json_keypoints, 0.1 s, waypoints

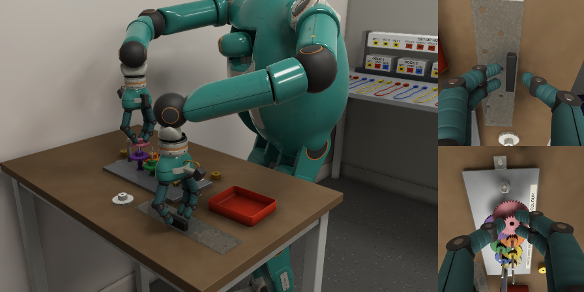R 481 64 95, -1 0 -100, -91 -41 1, 11, tips 0 -15 145, 12 13 146, -12 12 146. L 491 423 35, -1 0 -100, 91 41 -1, 27, tips 0 23 146, 12 -21 147, -12 -21 146. Base. Camera 741 1223 506, -38 -86 -35, -92 40 0
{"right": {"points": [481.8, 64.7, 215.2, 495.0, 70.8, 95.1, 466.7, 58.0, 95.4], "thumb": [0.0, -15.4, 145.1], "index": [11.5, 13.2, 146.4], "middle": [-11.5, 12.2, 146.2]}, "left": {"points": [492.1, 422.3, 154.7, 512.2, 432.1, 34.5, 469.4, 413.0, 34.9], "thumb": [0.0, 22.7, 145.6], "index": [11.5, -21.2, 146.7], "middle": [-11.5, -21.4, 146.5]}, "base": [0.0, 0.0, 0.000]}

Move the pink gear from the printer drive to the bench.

{"right": {"points": [481.5, 64.4, 226.7, 489.8, 68.4, 106.6, 471.6, 60.2, 106.7], "thumb": [0.0, -9.4, 143.1], "index": [11.5, 7.3, 144.4], "middle": [-11.5, 8.6, 144.6]}, "left": {"points": [491.9, 422.8, 162.5, 512.2, 432.6, 42.3, 468.7, 413.2, 42.8], "thumb": [0.0, 22.6, 145.5], "index": [11.5, -22.2, 146.7], "middle": [-11.5, -22.4, 146.4]}}
